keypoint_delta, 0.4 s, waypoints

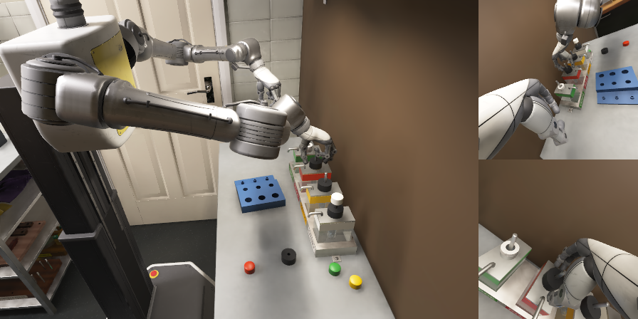R 224 606 852, 0 100 -1, 100 0 7, 51, tips 13 17 134, 25 85 135, 7 84 135, -11 44 71. L 82 516 1117, 1 100 -1, -73 1 68, 6, tips 17 -34 123, 18 -67 124, 7 -46 80, -11 -43 71. Base. Camera 1615, -4 57 82, 100 7 0

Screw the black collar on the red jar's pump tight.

R501503498527500462470500540t501505500i500495500m500495500r500500500 L500500499504500497497500503t500500500i500500500m500499499r500499500 B500500500
